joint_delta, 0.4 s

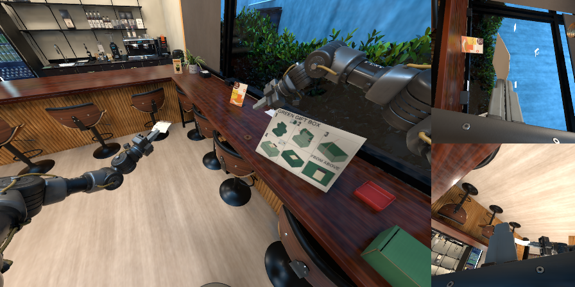R joints 108 29 -98 64 -54 25 43, 736 -183 362, 38 55 -74, -90 5 -43, 0. L joints 66 47 -107 76 48 1 -16, 738 302 221, 86 -47 19, -23 -3 97, 0. Torso joints 917. Base. Head 0 40. Camera 134 1 652, 77 0 -64, 0 -100 0

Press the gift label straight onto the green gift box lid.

R499494497490501504497501 L499497501492499503505499 B409501495
